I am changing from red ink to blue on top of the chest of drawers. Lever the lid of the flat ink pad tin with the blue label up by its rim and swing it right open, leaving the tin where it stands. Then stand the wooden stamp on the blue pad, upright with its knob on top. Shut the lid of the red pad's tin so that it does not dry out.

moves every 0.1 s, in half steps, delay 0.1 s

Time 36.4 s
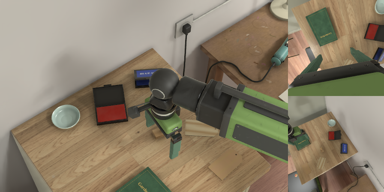C555 R511791417500600500447500585110e533724405

hold
R497500520501502506500
R493498550504506515494
R488496585506508527500
R485490611509512536475
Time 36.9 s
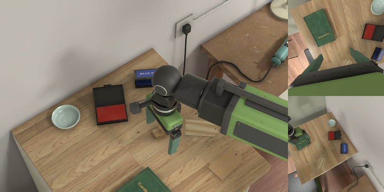C555 R510791423493600502449495586104e537724410

R483484627509512540500
R482478633508514542462
R482472635508514544500
R482464635508514544474
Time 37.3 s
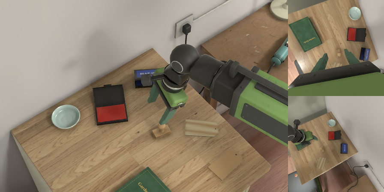C555 R507788445470595507459481589052e547724425

R482458633508514544500
R482454631508514544500
R482448631506512543500
R482444629506512543500
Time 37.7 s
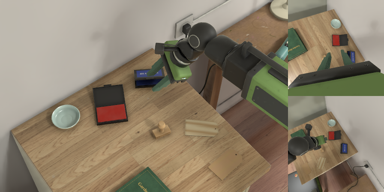C555 R504781467449585513472469591039e556724440

R482440629504512543500
R483436625504512541500
R486438617503510539500
R488442603503508535500
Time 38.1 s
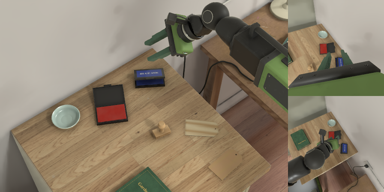C555 R501770491429568519488462592039e562724456

R492456576502506527500
R494472542
hold
hold
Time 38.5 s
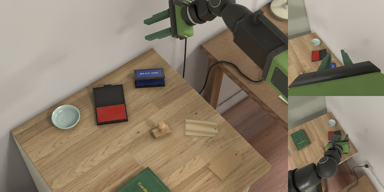C555 R501766498424562521493460592039e565724463

hold
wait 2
R498506500e500506500
R498516500e500516502
R500530500e500530502
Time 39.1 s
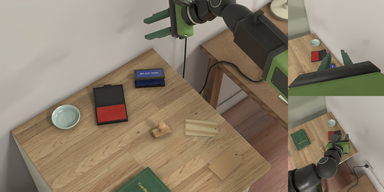C555 R500766498424561521493460591039e565725463

R500542500e500542500
R500554500e498550502
R500564500e496554501
R500572500e494556503
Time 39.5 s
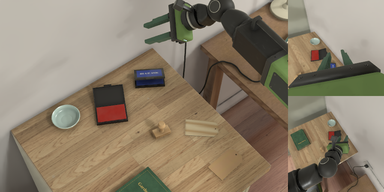C555 R500773498424561521493460591039e565733463

R500568498e496558501
R498566498e496556501
R498562500e498556500
R500562500e500556502
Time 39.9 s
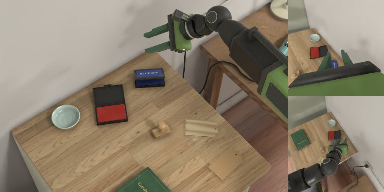C555 R500785498425563521493461592039e564743463

R500564500e498556502
R500564500e500556502
R500564500e498556502
R500562500e500556502
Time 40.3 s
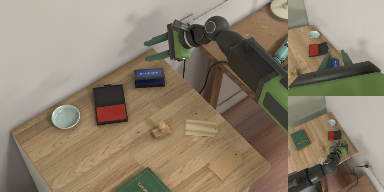C555 R500794498425563521493461592039e564753463

R500564500e500556502
R500564500e498556502
R498564500e498556502
R498562500e500556500
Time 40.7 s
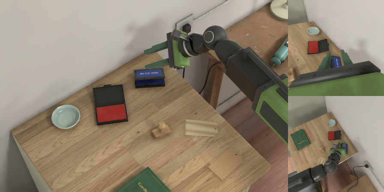C555 R501804498425563521493461592039e564763463

R500562500e500556500
R500562500e500556500
R500558500e502556500
R500552500e504556499
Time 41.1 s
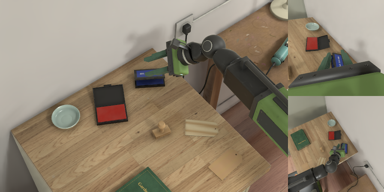C555 R500815498425563521493461592039e564773463

R500540500e504546499
R500526498e504530499
hold
hold
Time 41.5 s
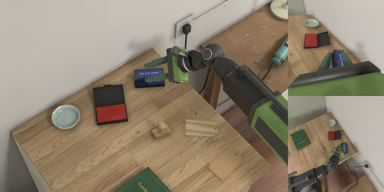C555 R500820498424561521493460591039e565780463

R500500500
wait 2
R497516508501504490500
R494530513503508480500
R494542517504512474500
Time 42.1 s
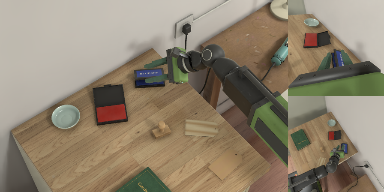C555 R500822499426563522493460591039e563779463

R496544518502512472500
R498538518502510474500
R498532514501508478500
R499520508500506486500
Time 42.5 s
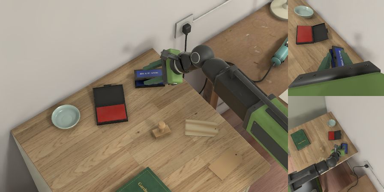C555 R499829502438573527493460591039e555779463

R499510504
hold
hold
hold
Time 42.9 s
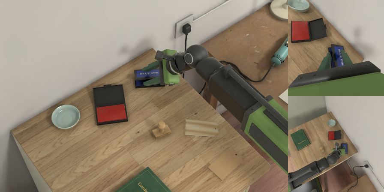C555 R499831503442576529493460591039e553779463

hold
R500500500500500500480
hold
hold
hold
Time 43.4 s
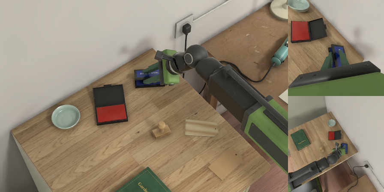C555 R500830503442576529493460591023e553779463

R498500500498500500490
R498494502497496506490
R500486502494492513490
R499478508489490523500
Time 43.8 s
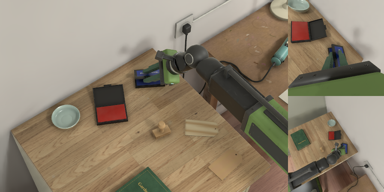C555 R499829503440575529493459591020e555779464

R500472516484490526491
R499472524478490525491
R498472528473492523492
R498478532465494519500
